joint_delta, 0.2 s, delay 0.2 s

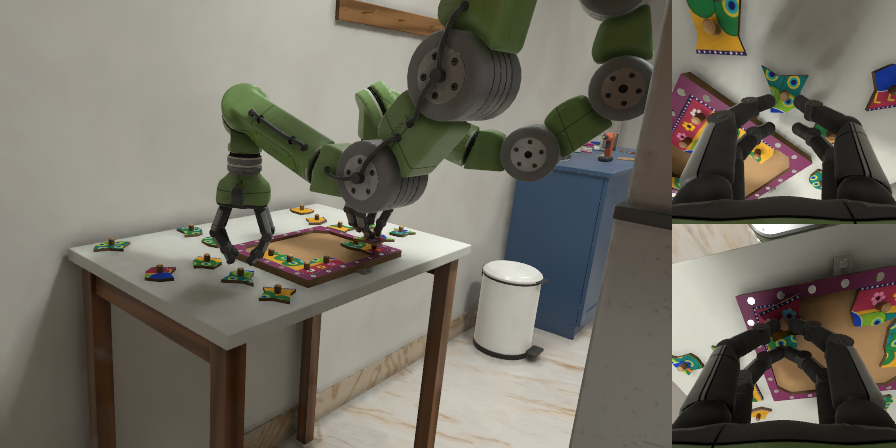R joints -15 -14 48 73 127 138 62, 455 -98 61, 0 -1 -100, 15 99 -1, 7, tips 18 -10 147, 18 13 148, -18 6 146, -18 -6 146. L joints -2 10 17 80 128 137 -9, 520 180 42, 0 0 -100, 75 66 0, 19, tips 18 18 147, 18 -18 147, -18 -18 146, -18 18 147. Torso joints 711. Base. Camera -220 803 363, 62 -74 -26, -75 -66 7

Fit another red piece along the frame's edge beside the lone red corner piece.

R463554425501535456680493t500509496i500487495m500493497r500507497 L500499500501500501499501i500500500m500500500r500500500 B500500500
